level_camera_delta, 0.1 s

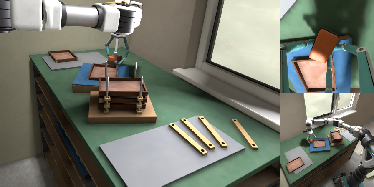R -96 430 1221, -6 100 -4, 82 2 -57, 39, tips 0 -44 198, 13 12 196, -9 13 195. Base. Camera 1290, 4 44 90, 100 -8 0

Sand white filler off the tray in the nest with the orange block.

R515498506500500500485t500538491i501478496m495477497 B500500500
